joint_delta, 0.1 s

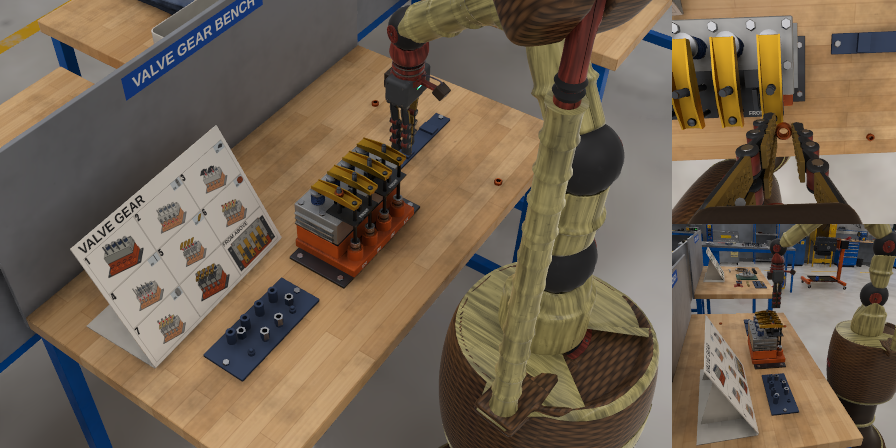R joints 16 -2 28 103 -1 50 -24, 491 -130 239, 0 -1 -100, 16 -99 1, 17. Torso joints 190. Base. Camera -424 941 1451, 50 -47 -72, -70 -71 -2

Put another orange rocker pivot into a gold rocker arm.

R443510493484507515552493 B500500500
